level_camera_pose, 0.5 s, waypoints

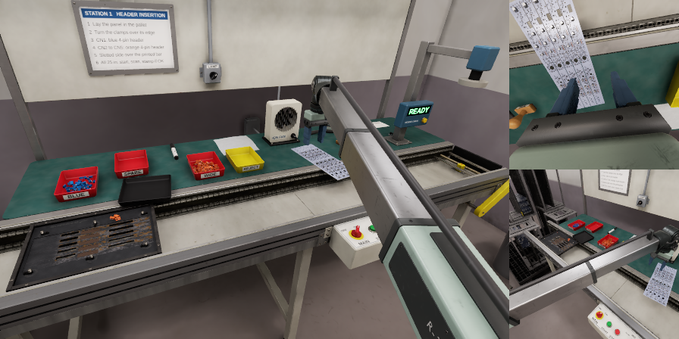R 255 465 1057, 0 100 0, -91 0 -41, 57. Camera 566, 2 50 87, 100 -4 0
R564616514500600500409500459057

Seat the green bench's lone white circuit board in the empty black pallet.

R573628529500600500413500450057
